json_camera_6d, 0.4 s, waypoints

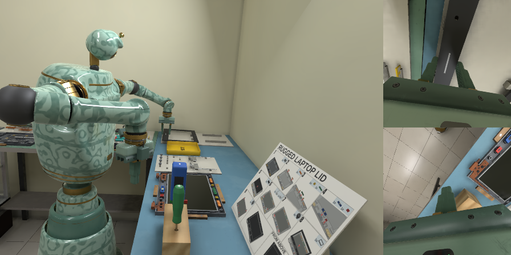R -178 163 805, -7 97 21, 59 -13 79, 0. L -186 38 1869, -8 97 21, 99 7 9, 41. Base. Camera 488, 7 -97 -21
{"right": {"position": [-0.178, 0.163, 0.805], "rotation": [-0.802, -0.181, 0.569, 0.593, -0.133, 0.794], "gripper": 0.000}, "left": {"position": [-0.186, 0.038, 1.869], "rotation": [-0.070, -0.214, 0.974, 0.994, 0.066, 0.086], "gripper": 0.041}, "base": [0.000, 0.000, 0.000]}

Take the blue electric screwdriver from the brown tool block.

{"right": {"position": [-0.177, 0.162, 0.804], "rotation": [-0.802, -0.181, 0.569, 0.593, -0.133, 0.794], "gripper": 0.000}, "left": {"position": [-0.184, 0.044, 1.869], "rotation": [-0.067, -0.215, 0.974, 0.995, 0.061, 0.082], "gripper": 0.054}, "base": [0.000, 0.000, 0.000]}
